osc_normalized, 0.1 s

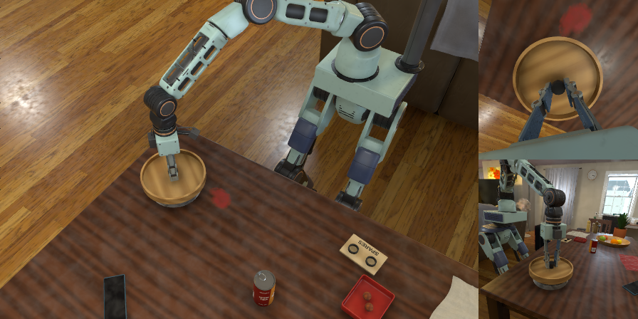R 591 -303 80, 1 0 -100, 66 75 1, 29. Camera 1171 373 1147, -52 -38 -76, -58 81 -1

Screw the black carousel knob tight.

[0.000, 0.001, -0.007, 0.003, -0.001, -0.319, 0.71]
